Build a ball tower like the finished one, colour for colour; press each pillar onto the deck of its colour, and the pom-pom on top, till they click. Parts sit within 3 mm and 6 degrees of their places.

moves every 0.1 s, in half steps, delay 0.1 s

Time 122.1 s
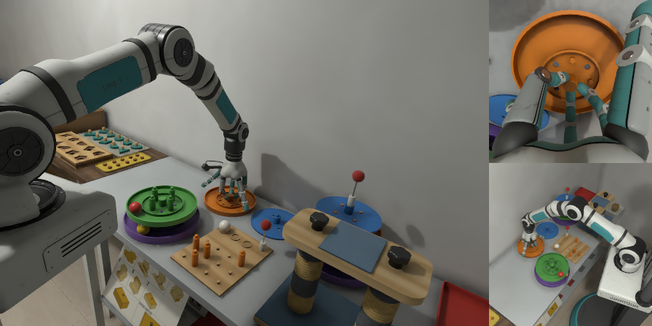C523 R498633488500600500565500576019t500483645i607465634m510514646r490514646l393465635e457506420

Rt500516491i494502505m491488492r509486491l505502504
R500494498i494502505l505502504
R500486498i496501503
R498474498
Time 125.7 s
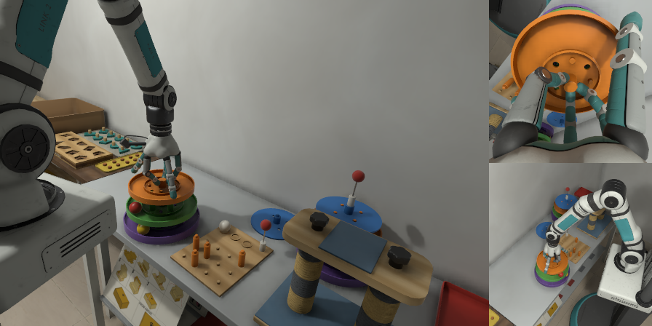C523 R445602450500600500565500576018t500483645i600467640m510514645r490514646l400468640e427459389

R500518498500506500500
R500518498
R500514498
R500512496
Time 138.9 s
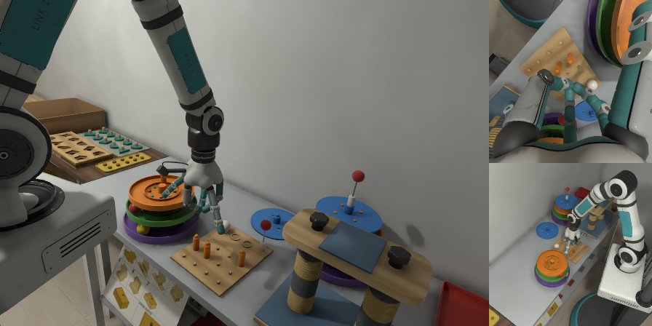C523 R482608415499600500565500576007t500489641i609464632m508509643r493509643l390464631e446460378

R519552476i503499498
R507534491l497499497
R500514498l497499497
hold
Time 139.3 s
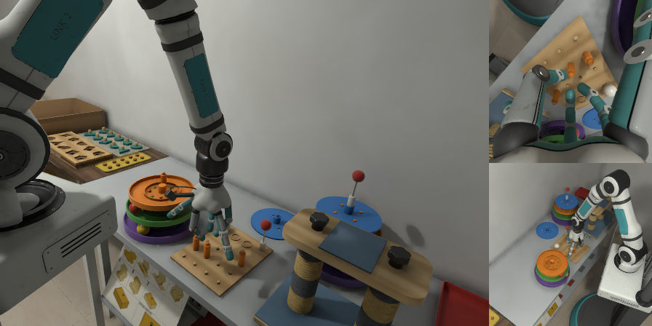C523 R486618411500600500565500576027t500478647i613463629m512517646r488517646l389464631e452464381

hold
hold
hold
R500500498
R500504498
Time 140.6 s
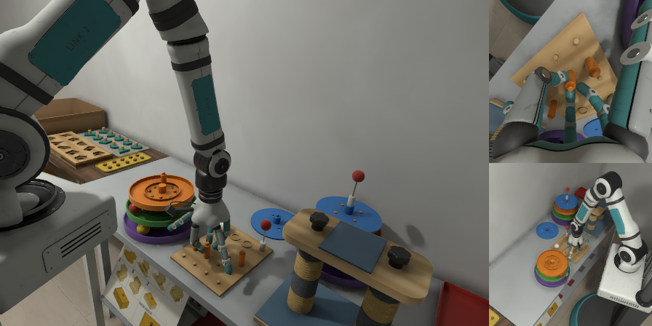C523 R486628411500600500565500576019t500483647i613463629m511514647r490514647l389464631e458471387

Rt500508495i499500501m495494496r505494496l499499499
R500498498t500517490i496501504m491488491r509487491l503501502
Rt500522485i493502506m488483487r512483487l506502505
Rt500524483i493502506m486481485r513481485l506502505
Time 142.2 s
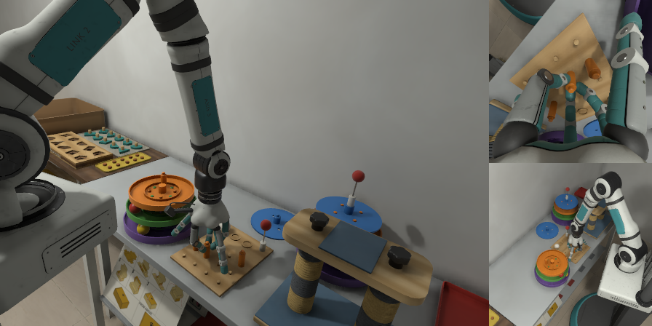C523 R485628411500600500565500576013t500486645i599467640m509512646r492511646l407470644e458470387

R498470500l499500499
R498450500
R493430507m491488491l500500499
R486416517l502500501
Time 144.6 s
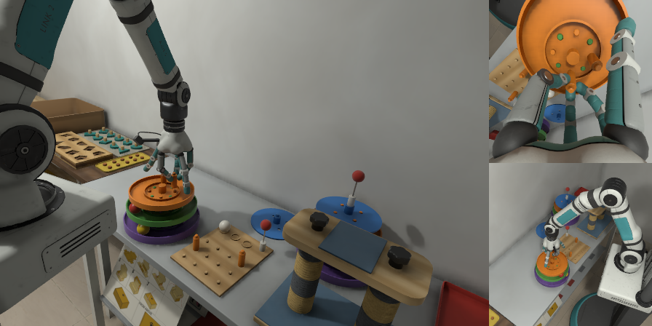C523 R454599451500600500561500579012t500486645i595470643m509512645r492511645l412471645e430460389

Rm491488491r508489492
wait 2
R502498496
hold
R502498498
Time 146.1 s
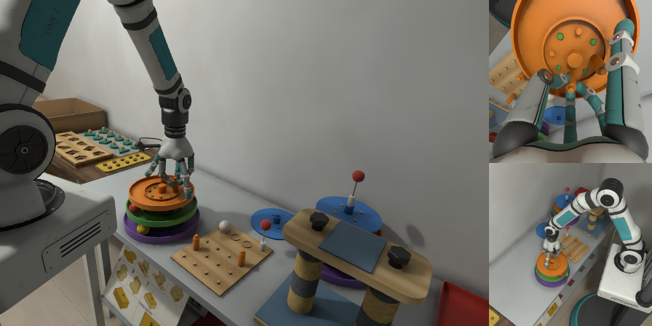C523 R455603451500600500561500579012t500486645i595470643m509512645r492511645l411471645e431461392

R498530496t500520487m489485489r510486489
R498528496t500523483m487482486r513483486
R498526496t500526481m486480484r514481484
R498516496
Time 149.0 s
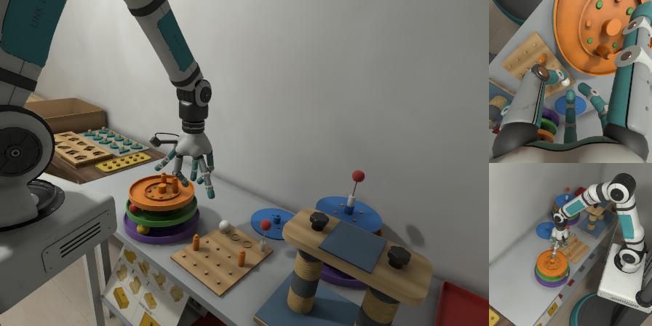C523 R474594435499600500561500579022t500482645i608465633m511515645r489516645l389464631e436456378

R580518432t500511494i502499498m493491495r506491495l503501503
R578524434t500499500i503499497m500499500r500501500l499500499
R576530434t500506497i501500499m497495497r503496497l502501502
R575534436t500507497i501500499m496495497r504495497l504501503
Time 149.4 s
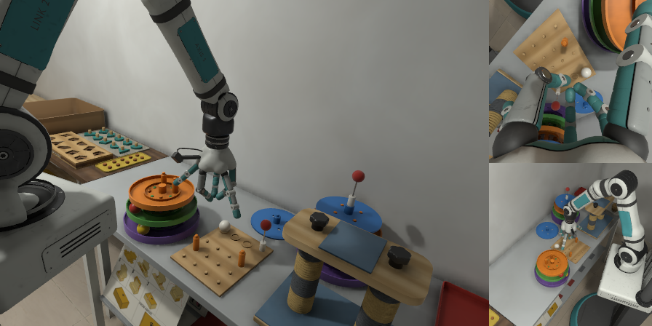C523 R491599421499600500561500579013t500485643i610464632m508511644r491512643l389464631e445459376

R571542439t500505498m497497498r503496498l503501502
R566552445t500495503i504499496m503504502r498503503l499499499
R553558455t500488506i504499496m506509505r495508505l495498496
R538558468t500489505m505509504r495508504
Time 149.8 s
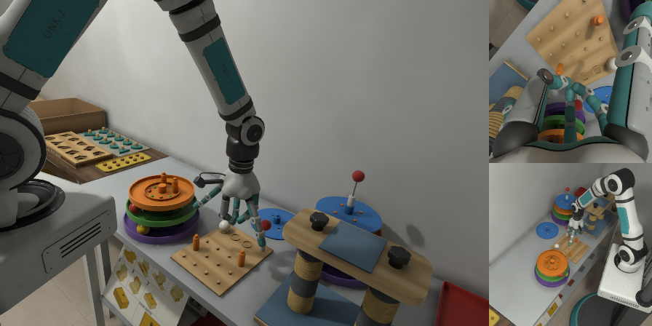C523 R506609408499600500561500579010t500487643i608465633m508510643r492511644l391464632e458465376

R518544480i502499498
R505528490
R500512498
R498502500500500498500i504499496
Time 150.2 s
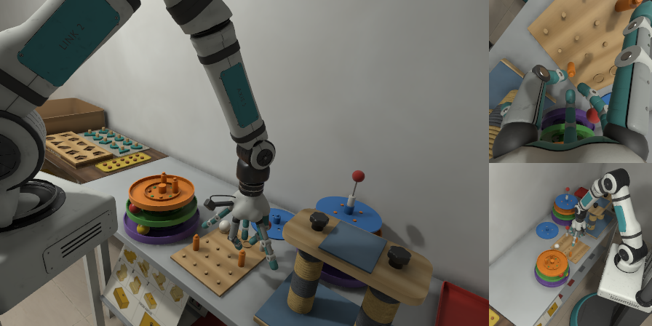C523 R510618405499600500561500579027t500479647i608465634m512517646r487517646l387463629e463469377

R498498500
Ri503499498
Ri505498496
Ri504499496
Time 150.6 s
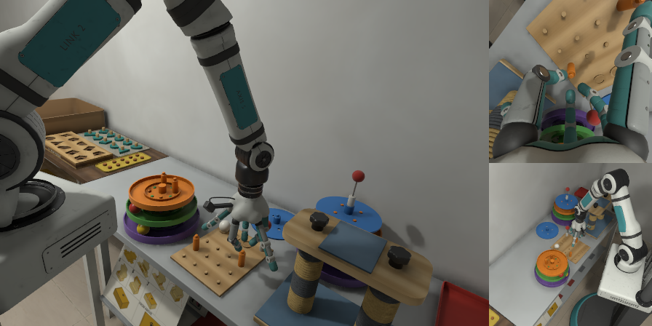C523 R510618405500600500561500579027t500478647i609465633m512518647r487517647l387463629e463469377

Ri503499497
hold
Ri503499497
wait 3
R498498500
hold
R498498498
hold
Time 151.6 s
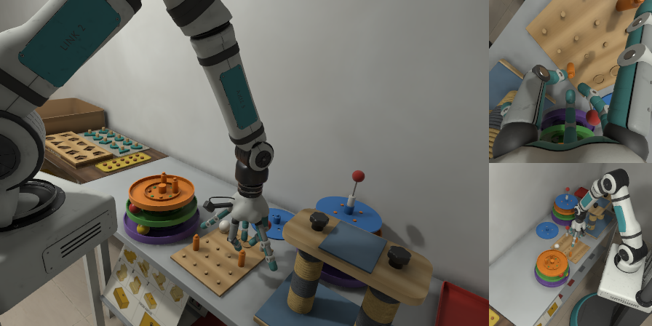C523 R510618405500600500561500579027t500478647i611464631m512518647r487517647l387463629e463469378

R498510498
R498532500
R498542500
R498538498
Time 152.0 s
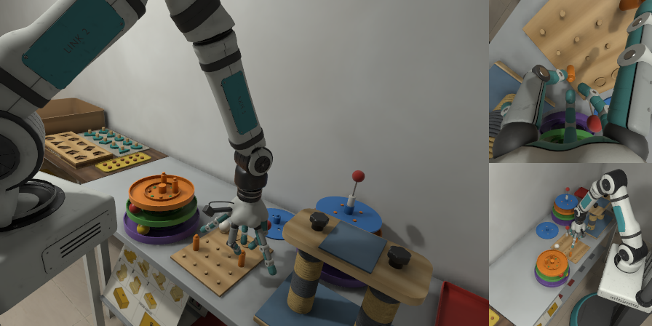C523 R509624405500600500561500579027t500478647i611464631m512518647r487517647l387463629e466473380

R498526498t500504500i502499498m498497500r502497500
R498514498t500505500m497496500r503496500
R498506498t500505500m497496500r503496500
Rt500504500m497496500r503496500
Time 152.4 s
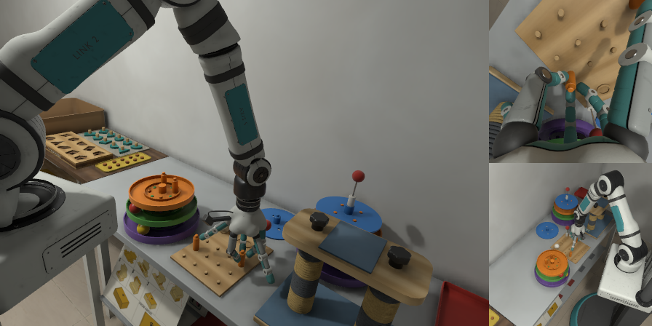C523 R509628405500600500561500579019t500483647i612464630m510514647r490514647l387463629e469475381

Rt500508496i499500500m496494497r504494497l501500501
Rt500516490i497501503m492488491r509488491l504501503
Rt500519487i494502505m490485489r510486489l507502506
Rt500517490i494502505m491487491r509487491l506502505
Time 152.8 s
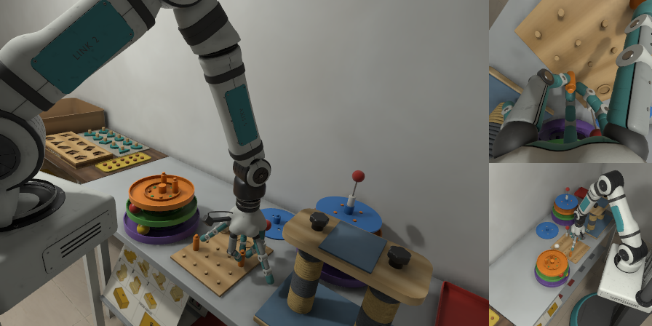C523 R509628405500600500561500579013t500486645i608465634m508512646r491512646l391464633e469475381

Rt500519487i494502505m490485489r511486489l506502505
Rt500520486i494502505m489484488r511485488l506502505
Rl506502504
R498494500l506502504
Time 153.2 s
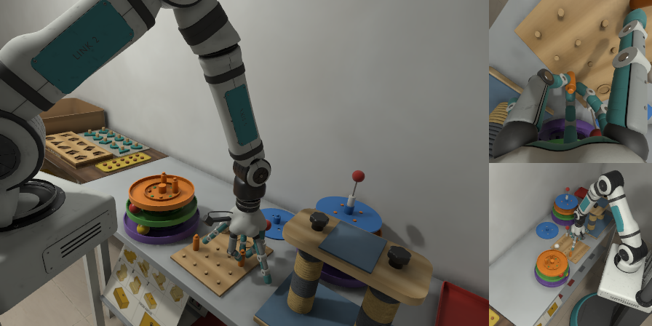C523 R509628405500600500561500579012t500487645i601467639m508512646r492512645l398467638e469475381

R500484500t500521485m488483487r512484487
R496466500l505502503
R492446501r512483487l505502503
R479430510500502500500
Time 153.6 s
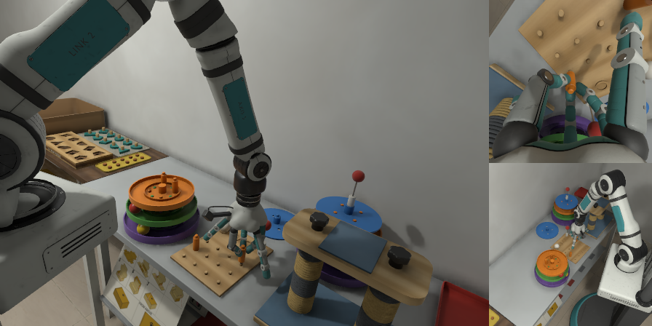C523 R509622406500600500561500579012t500487645i600467640m508512646r492512645l404469642e464471379

R460420520500504500500t500522485m488482486r513483486l504501502
R442422530500506500500
R430432537500508500500
R421444542500510502500t500521485l502501501
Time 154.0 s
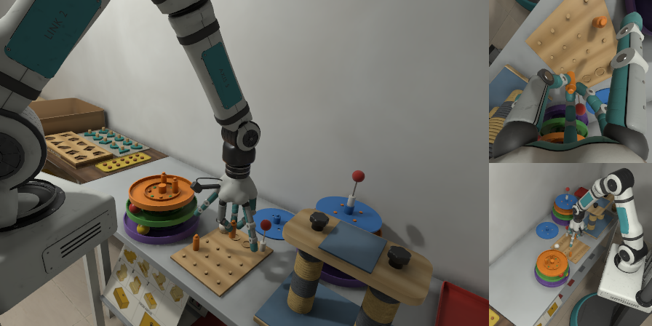C523 R497606412501600500565499576012t500487645i600467640m508512646r492512645l408470644e449460375

R417454543500510502500
R413462545500510502500
R410468547500508502500l502501501
R410474549502508500500
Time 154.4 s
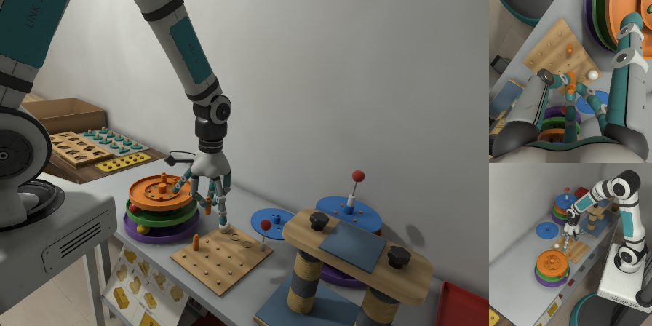C523 R479597422501600499570500571012t500487645i600467640m508512645r492512645l409471645e436455374

R408480548502510500500
R408486548500510502500
R408492548500508502500
R414502547502506502500
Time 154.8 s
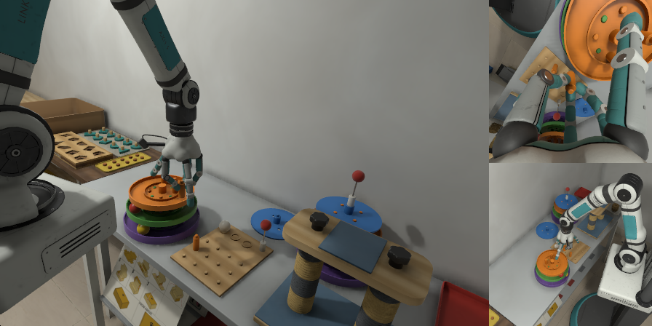C523 R459594433501600499575500566012t500487645i600467640m508512645r492512645l411471645e428454375

R423512542502504502500
R444520530
R470522515
R489516505
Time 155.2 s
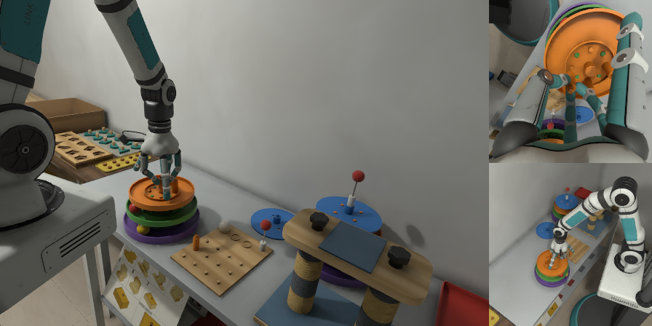C523 R446598440501600499576500565012t500487645i600467640m508512645r492512645l411471645e425455381

R500506500
hold
hold
hold
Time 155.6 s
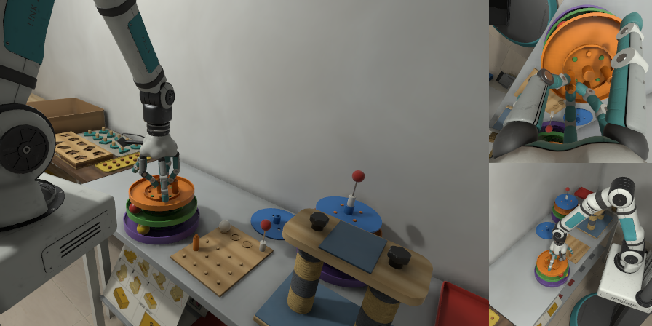C523 R446599441500600500576500565012t500487645i600467640m508512645r492512645l411471645e425455381

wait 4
R502498496
hold
hold
hold
R502510496
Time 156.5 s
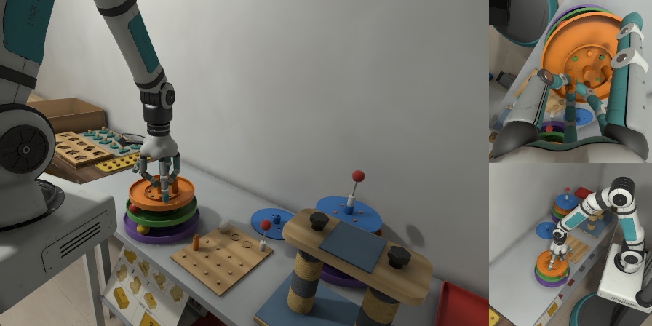C523 R446598440500600500576500565012t500487645i600467640m508512645r492512645l411471645e425455381

R504518496
R502520496
R502516498
R500518498
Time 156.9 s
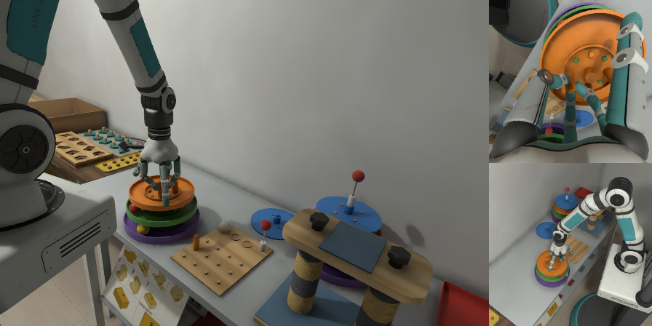C523 R447602440500600500576500565012t500487645i600467640m508512645r492512645l411471645e427457384

R500522498
R500526498m487482486r514483486
R500530498t500525482m486481485r514481485
R500530498t500526481m486480484r514481484
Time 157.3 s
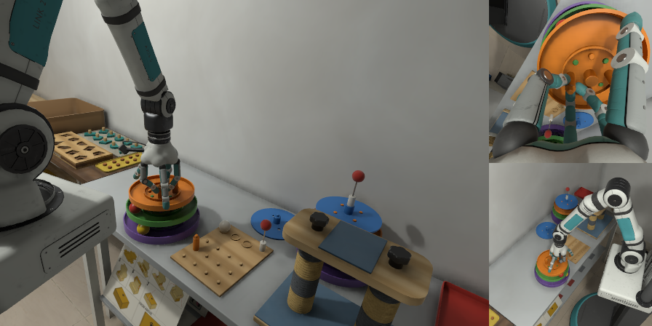C523 R447604441500600501576499565011t500486644i600467640m508511644r492511644l411471645e427458386

R500528498
R500520498
R502510496t500526481
R502500496
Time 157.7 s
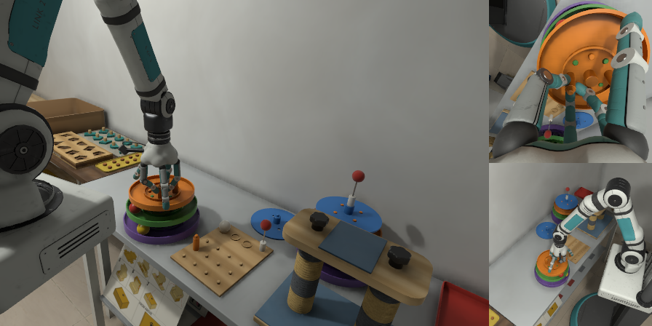C523 R447604441500600501576499565011t500487644i600467640m507511644r492511644l411471645e427458386

R500494496
R500492496
hold
hold
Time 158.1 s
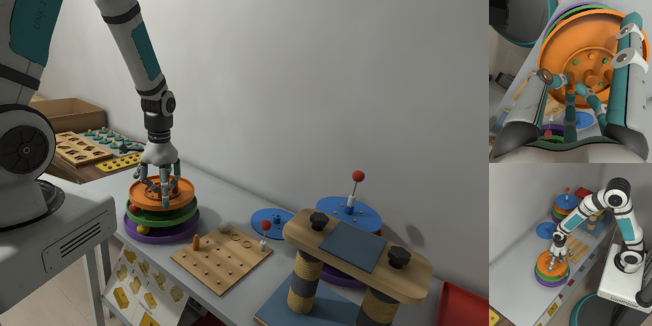C523 R447603440500600500576500565012t500487644i600467640m508511645r492511645l411471645e427457385

hold
hold
R502500496t500514492m492489493r508489493
R502502496t500499500m500499500r500499500
Rm500501500r500501500
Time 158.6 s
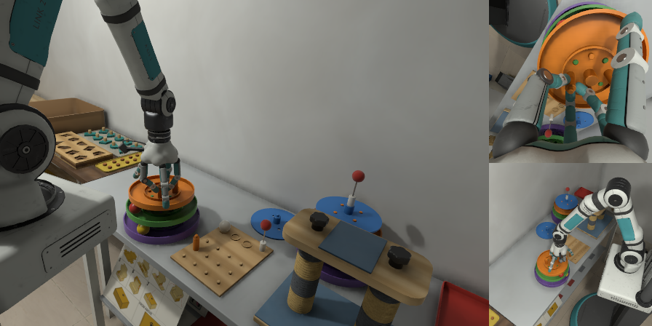C523 R447603440500600500576500565013t500485645i600467640m508512646r491512645l411471645e427457385

Rt500500499
Rt500501499m500501499r500501499
Rt500500499r499501499
R500492498t500497499m502503499r498503499
R502480498m502503500r498503500
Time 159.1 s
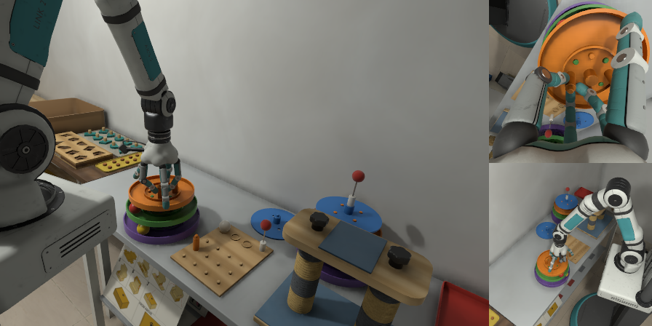C523 R447603440500600500576500565018t500483645i600467640m510514645r490514644l411471645e427457385

R507464495r499502501
R513456487500498500500t500498501i506498496m502502501r498502501l489497494
R531462473500490500500t500497502i509497493m502502501r498502501l487496492
R551476459500480500500t500497502i512496490m501501501r499501501l479493485
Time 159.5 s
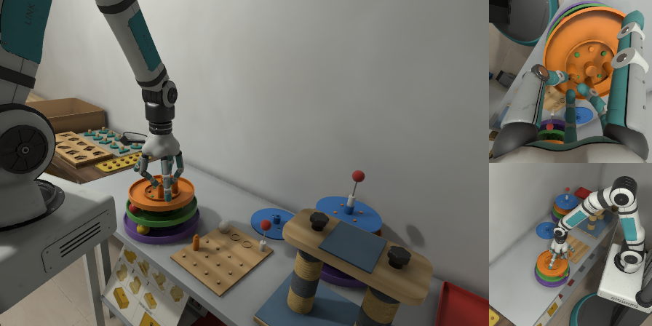C523 R450595438500600500574500567025t500480645i604466637m512517645r488516645l403469641e426454377

R566498451500472500500t500499501m501501501r499501501
R570516447500468500500t500506497i504499496m497496498r503496498l492497494
R570532447500466500500t500500501i502499498m500500501r500500501l496499497
R566542449500466498500t500499501m500500501r500501501
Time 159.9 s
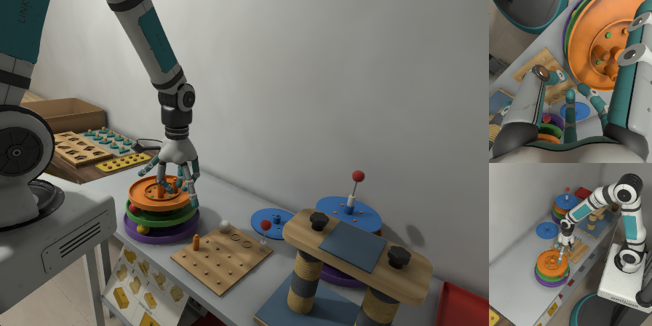C523 R465598427499600501557500582022t500481645i610464632m511516645r489515645l388464630e431454375

R559554454498466498500t500497502i504499496m501502501
R551562459498468498500i502500498m501501500l499499499
R537566470500476500500i502500498
R524562480500484500500
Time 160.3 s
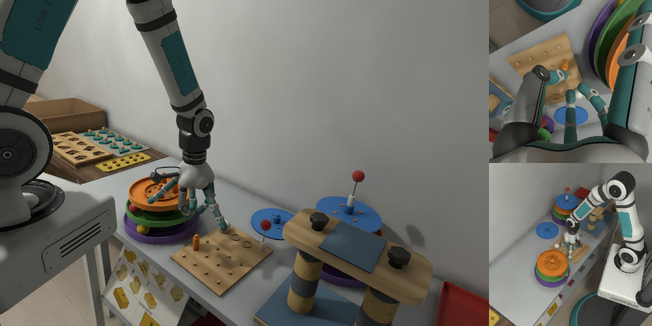C523 R475611419499600500537500593026t500479647i611464631m513517646r488517646l388463630e443460381

R513548489i503499497
R505528494500498498500
R500512496
R498502498
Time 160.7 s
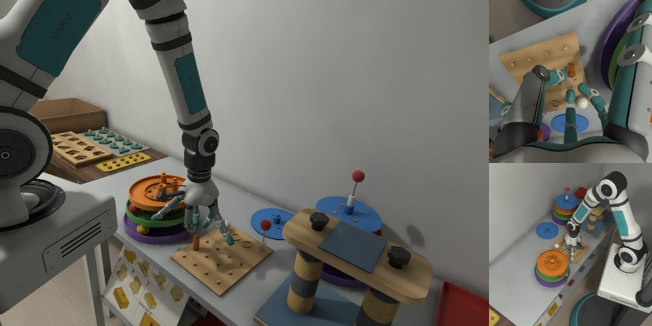C523 R477618417500600500533500594027t500479647i611464631m513517646r488517646l387463629e448464385

hold
hold
hold
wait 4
R498522500
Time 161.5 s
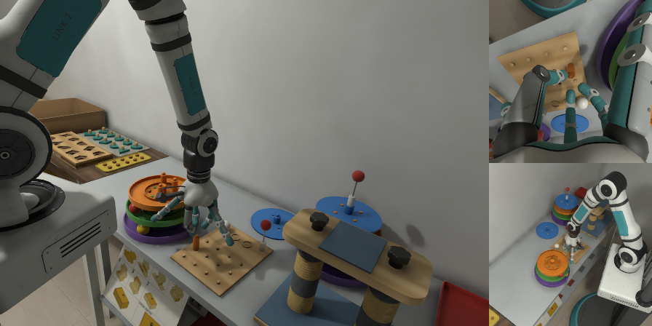C523 R477618418500600500534500594027t500479647i611464631m513517646r488517646l387463629e448464385

R498542500
R500544498
R500532498t500502500i502499498m499499500r501499500
R500518498t500505500m497496500r503496500
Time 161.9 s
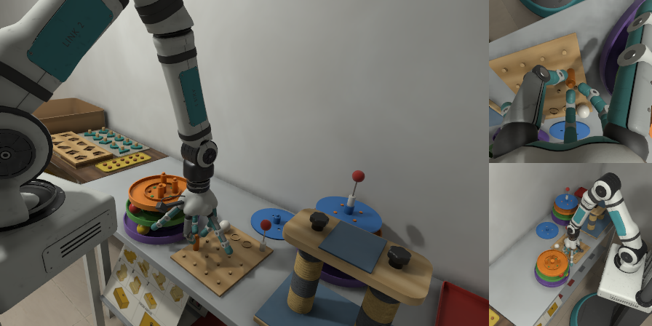C523 R477627418500600500534500594026t500479647i611464631m513517646r488517647l387463629e452469391

R500510498t500505500
Rt500505500m497496500r503496500
Rt500503499m498498499r501498499
Rt500512493i498501502m493491494r506491494l502501502
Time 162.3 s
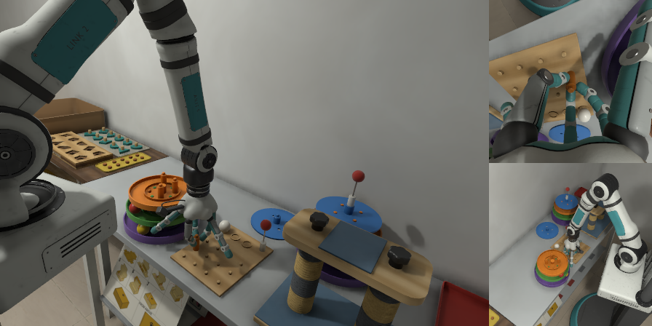C523 R477628418500600500534500594016t500484647i613463629m510514647r491513647l387463629e453470391

Rt500520487i495502504m489485489r511485489l505502505
Rt500521486i492502507m489484488r512484488l507503506
Rt500522485i493502506m489483487r512483487l507502506
Ri495501504m488483487l506502505
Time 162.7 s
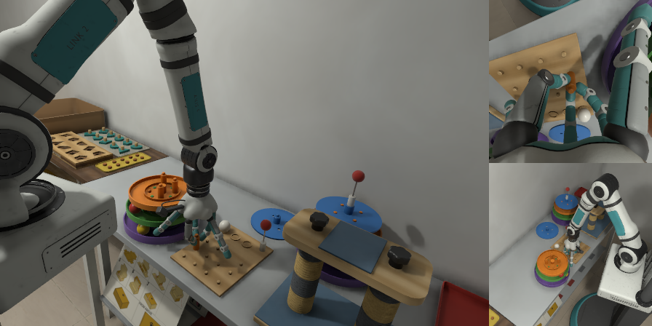C523 R477628418500600500534500594012t500487645i604466637m509512645r492512645l394466635e453470391

Ri496501503l506502505
R498498498i497501502
R498490498
R500476498
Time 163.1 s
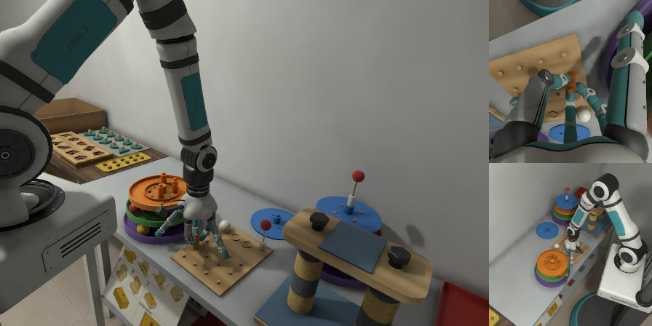C523 R477628418500600500534500594012t500487645i600467640m508512645r492511645l399467639e453470391

R500454500i498501501l501500501
R496434502i497501502r513484488
R487416509500502500500i496501502m489483488
R476406516500504500500i496501502
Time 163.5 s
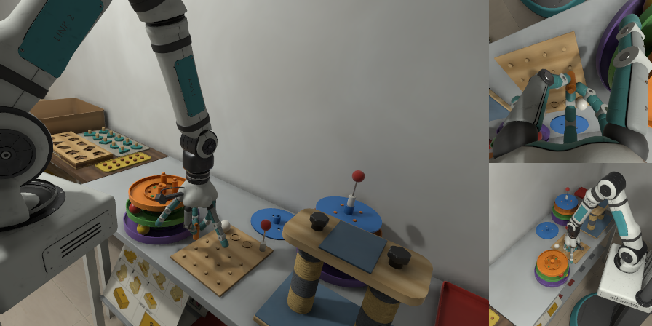C523 R476615419500600500534500594012t500487645i597468641m509512645r492512645l401468641e445461383

R463406526500504500500
R452414533500504500500t500521486i496501502m488484488r512484488
R441424540500506502500
R435432545500506502500t500520486i497501502m489485488r511485488
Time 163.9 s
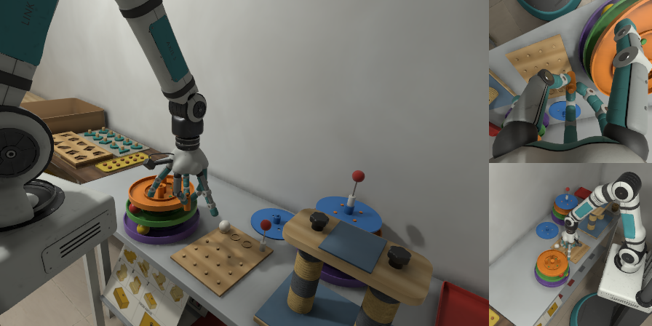C523 R466596426501600500538499593012t500487645i593469644m509512645r492512646l402468641e430453373

R430442551500506502500
R426452554
R421466558500504500500
R419482560500506500500
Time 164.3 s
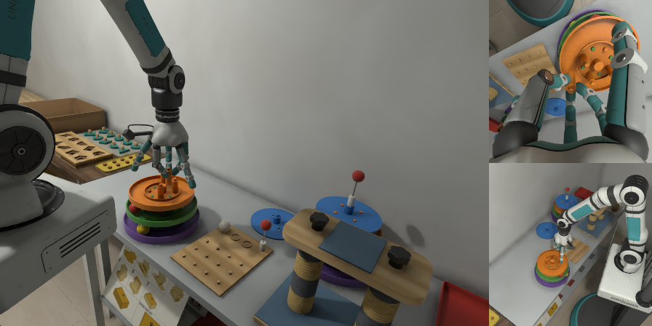C523 R450585438501600500541500591012t500487645i591470645m509512645r492512645l402468641e422451370

R428506555
R441528544502502502500t500521486i501500499m489484488r512484488
R463550526
R483560512
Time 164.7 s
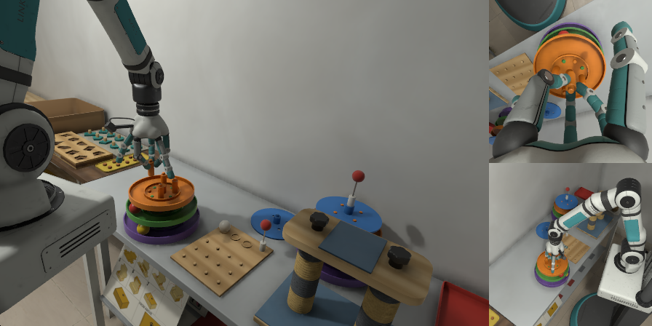C523 R437591448501600500543500590012t500487645i591470644m509512645r492512646l402468641e421454379

R496550504i498501501
R500532498
R502514496
hold
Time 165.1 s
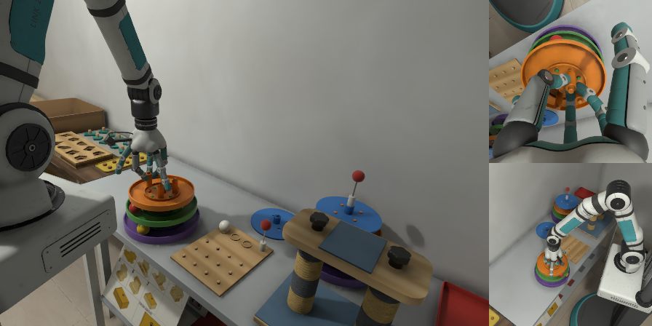C523 R436599449500600500543500590012t500487645i590471645m509512645r492512646l402468641e422457386

hold
Rt500520487r512485488
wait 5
R502498496
hold
hold
hold
R500508496
